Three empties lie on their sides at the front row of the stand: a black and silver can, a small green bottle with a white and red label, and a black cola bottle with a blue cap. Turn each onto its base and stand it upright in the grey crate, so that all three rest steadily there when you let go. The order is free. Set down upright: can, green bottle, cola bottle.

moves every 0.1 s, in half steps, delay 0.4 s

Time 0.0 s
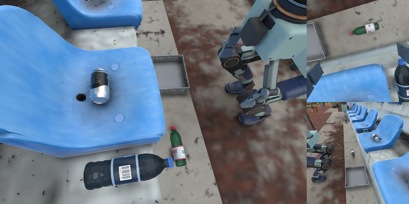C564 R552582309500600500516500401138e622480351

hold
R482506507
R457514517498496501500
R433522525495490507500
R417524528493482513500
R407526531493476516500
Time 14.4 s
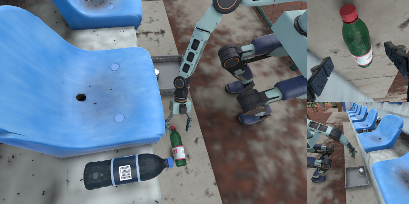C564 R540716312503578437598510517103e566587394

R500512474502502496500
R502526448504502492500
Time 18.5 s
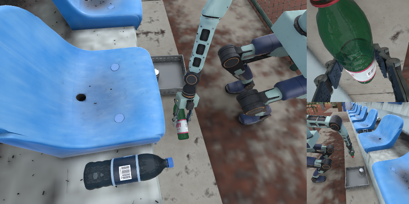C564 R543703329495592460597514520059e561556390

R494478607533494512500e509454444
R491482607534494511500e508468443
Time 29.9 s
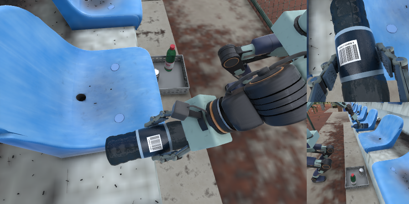C564 R508604279442582498473484595073e620504316

R564490567532480489500e521462539
R561496569531480488500e516464539
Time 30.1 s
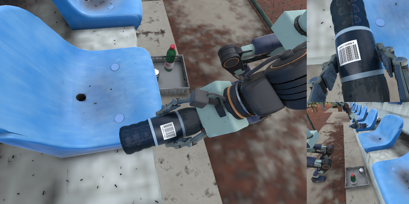C564 R516601287444583503466475591073e624497321

R556504573530480489500e515472534
R551514577531480488500e508476532
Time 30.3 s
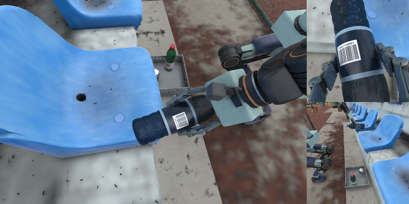C564 R524600294447584508459466585073e627493325

R544520577530480486500e500482528
R538530582528480487500e495488522
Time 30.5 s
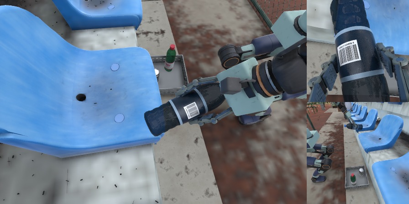C564 R532599304450585515449457575073e629488329

R535536579527480486500e488494517
R528542580527480486500e481502508
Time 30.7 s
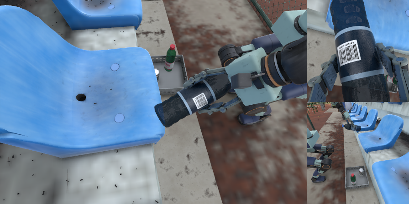C564 R538600312452585521442451565073e630486333

R523548579527480486500e473506504
R516554577527480486500e465514495
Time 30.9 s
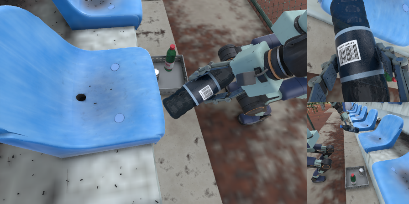C564 R541602319453585525436448557073e630484336

R513558580527480486500e458520490
R510560577526480484500
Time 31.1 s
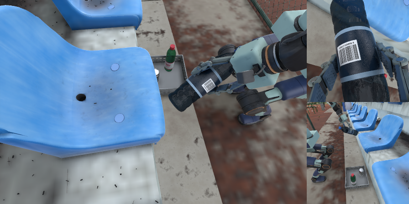C564 R545607328456584530429446546073e628484337

R504562576526480484500
R502566576526480484500e456546464
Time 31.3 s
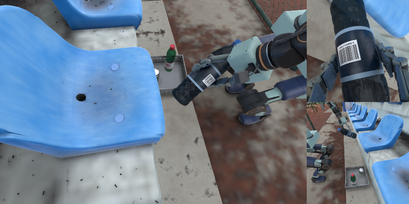C564 R547612336457583535423446534073e624486336

R500568574526480484500e448552467
R496570575526480484500e449564462
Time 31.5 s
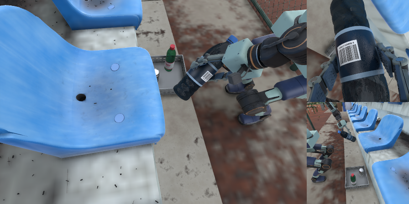C564 R549619345459582541418447523073e620488334

R496572575526480484500e454576452
R496572575525480483500
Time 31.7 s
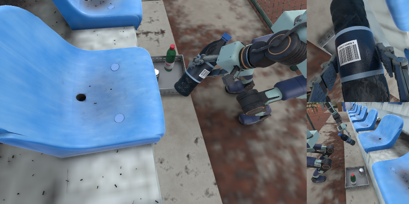C564 R549626353460580545414451511073e615494330

R495574573525480483500
R495574573523480484500
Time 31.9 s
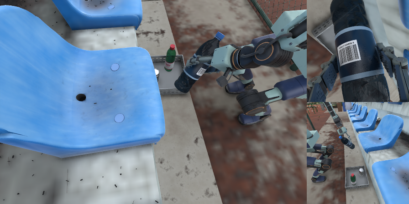C564 R549634362461577550410456499073e609501326

R496576572525482483500
R495580568523482481500
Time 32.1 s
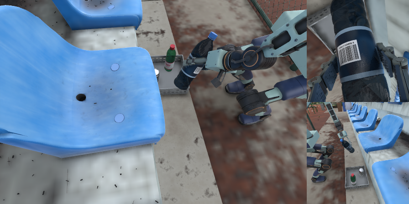C564 R548642370462574555408462488073e604510321

R495584561522484482500
R495588555520486484500e473618488
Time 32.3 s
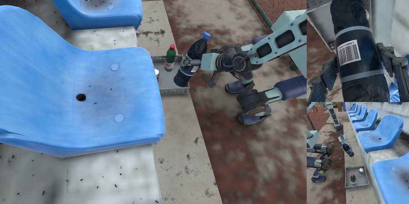C564 R547650378463572559407470478073e599522316

R495592548517488486500e478616498
R497596541514490489500e476612512
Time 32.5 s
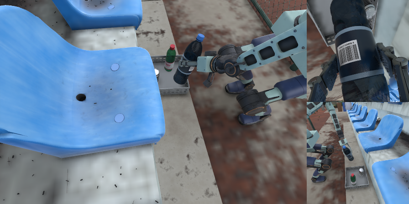C564 R547659386464568563407479469073e595534313

R498598532508492491500
R499592521
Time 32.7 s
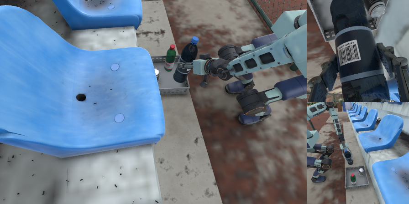C564 R546671394465565568408491461073e591547313

R499582511
R499570506
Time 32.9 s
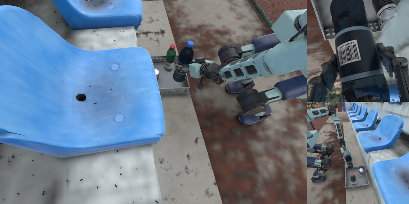C564 R546679398465562570409496458073e588560314

R500554503500500500500
R499542498
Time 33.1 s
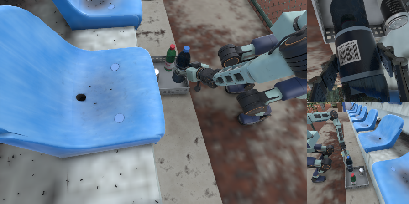C564 R546690402465562571410500456073e586571317

R499532498
R500522500
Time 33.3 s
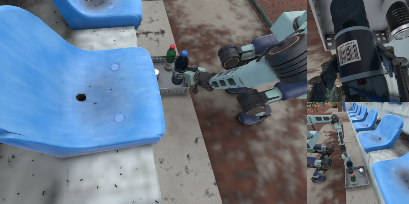C564 R546699403465562571410500456073e585578319

R500518500
hold
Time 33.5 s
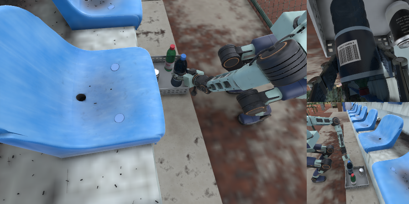C564 R545705403465561571410500456073e585582321

hold
hold
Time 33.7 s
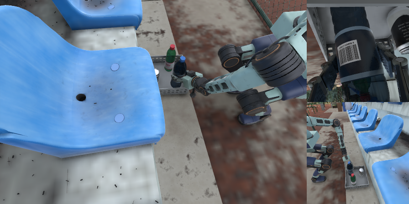C564 R545707403465561571410500456073e585584322

R500510497496500498535
hold
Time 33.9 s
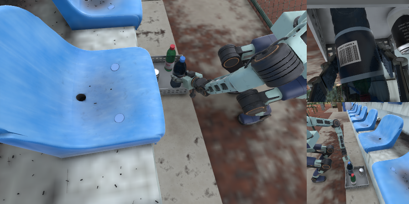C564 R545708403465560571410500456073e585585322

hold
hold
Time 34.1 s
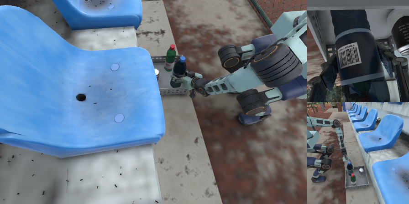C564 R545708403465560571410500456073e585585322

hold
hold
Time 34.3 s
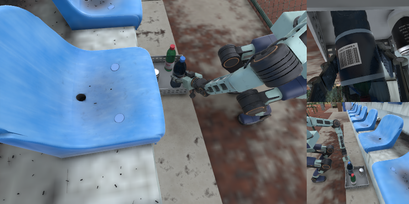C564 R545709403465562571410500456081e585585322

R502494496
R507486489
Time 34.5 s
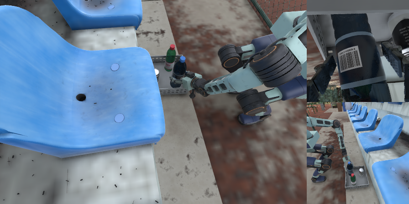C564 R545709403465562570410500456109e585585322

R512472477
R517454463
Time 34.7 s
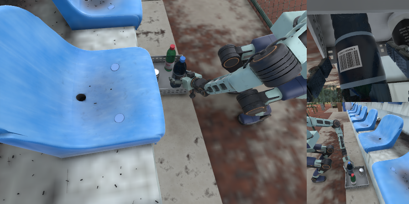C564 R545709403465562570410500456108e585585322

R522440457
R524428453
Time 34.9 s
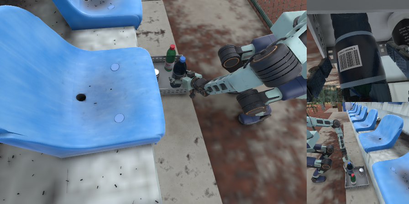C564 R546708402465562570410500456108e585583321

R523420456500502503500
R520412461498506507500
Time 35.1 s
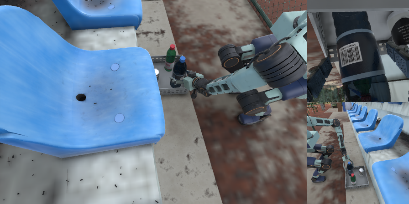C564 R548703398465562570410500456108e586578318

R518410468496510511500e522408485
R513408472494514512500e524402488
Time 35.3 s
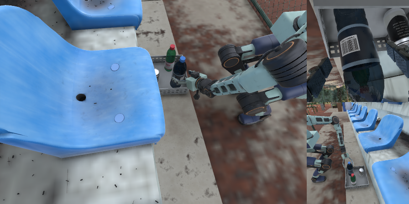C564 R550697394465562570410500455108e589570314

R511406478494514512500e525404496
R507410484496510511500e521408507
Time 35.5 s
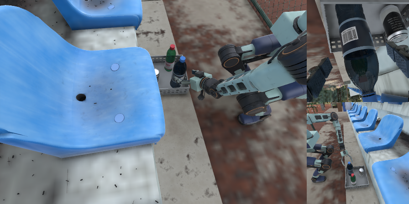C564 R553685388464562570410497457108e591559311

R506420488499508508500
R505434491499506506500
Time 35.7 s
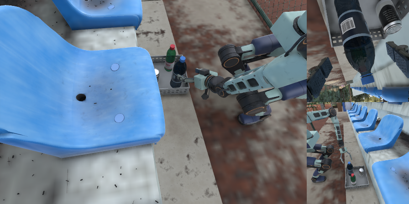C564 R554677386464562570409493460108e594549310

R503458495
R502482499
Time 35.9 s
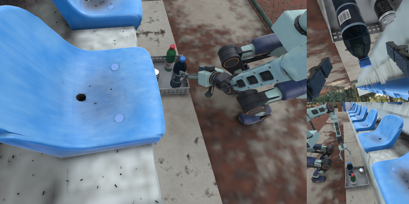C564 R555665383465562570407487465108e597538310

hold
R498500501
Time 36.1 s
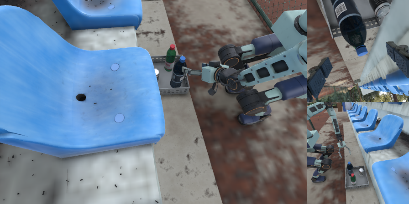C564 R556659382465562570407485467108e599530312

hold
hold
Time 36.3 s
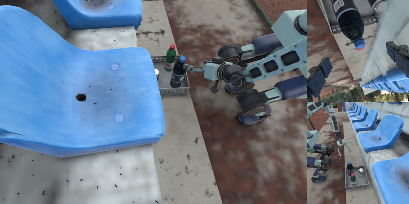C564 R556655381465562570407484467108e599528313

hold
hold
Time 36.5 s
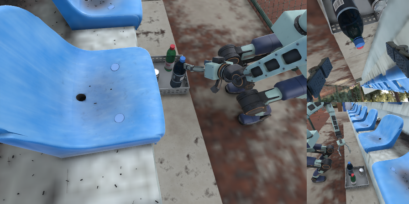C564 R556655381465562570407484467108e599528313

hold
hold
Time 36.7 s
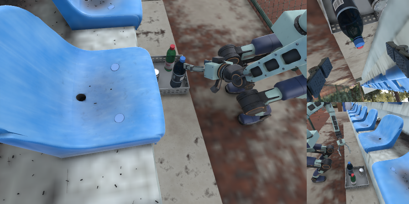C564 R556655382465562570407484467108e599528313

hold
hold
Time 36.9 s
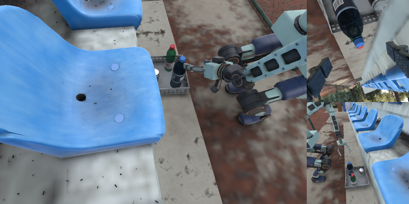C564 R556655382465562570407484467108e599528313

hold
hold
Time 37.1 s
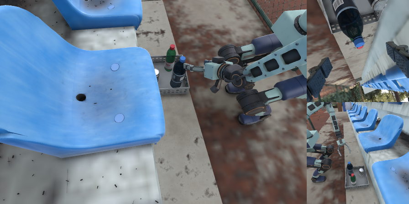C564 R556655382465562570407484467108e599528313

hold
hold
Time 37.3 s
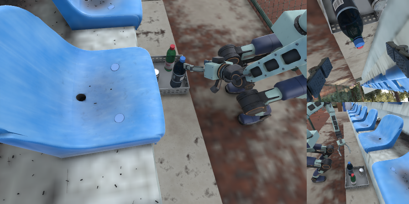C564 R556655382465562570407484467108e599528313

done
